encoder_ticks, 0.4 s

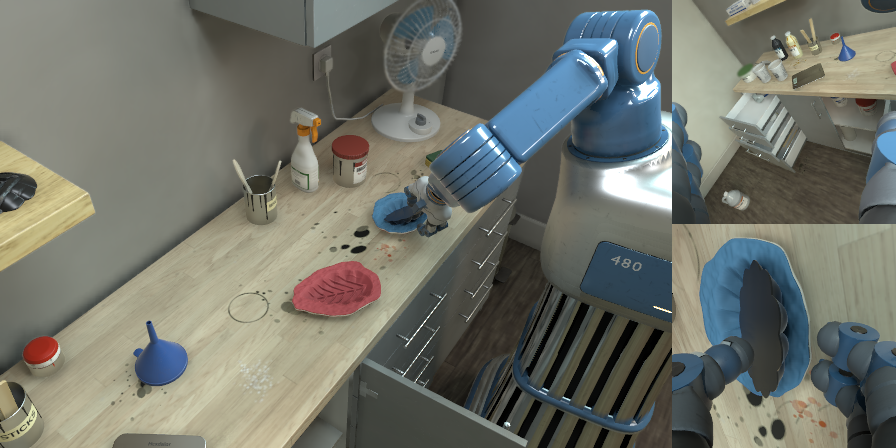R joints 19 92 -52 130 -10 -36 -70, 25 -446 66, -34 -38 -86, 39 78 -49, 38, tips 0 -31 116, 15 30 117, -15 30 117. L joints 3 11 -18 146 92 60 -100, 375 95 491, 51 -83 -23, -82 -39 -42, 115, tips 0 72 116, 15 -71 117, -15 -71 117. Torso joints 364. Camera 1006 -164 912, -67 -34 -66, -46 89 1
2265,3100,1452,3532,1936,1637,1254,38,0,-31,116,15,30,117,-15,30,117,2083,2170,1839,3713,3091,2731,910,115,0,72,116,15,-71,117,-15,-71,117,364

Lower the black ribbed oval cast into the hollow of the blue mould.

2321,3058,1410,3571,1830,1510,1209,39,0,-31,115,15,30,117,-15,30,117,2083,2170,1840,3713,3091,2730,910,115,0,72,116,15,-71,117,-15,-71,117,364
